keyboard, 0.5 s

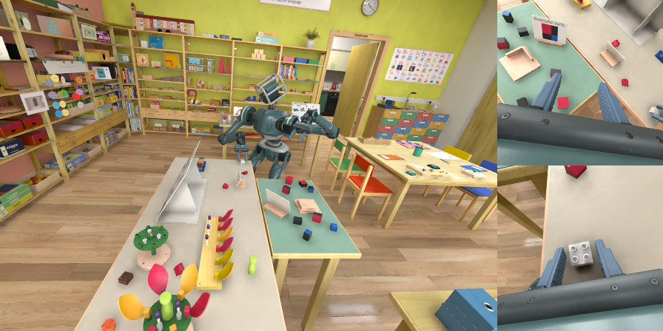R 11 670 1481, 15 71 -69, -98 1 -21, 46. L 324 392 1237, -52 67 -54, -71 1 70, 56. Base. Camera 695, 4 44 90, 100 -9 0

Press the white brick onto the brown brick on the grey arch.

R> f2 x40
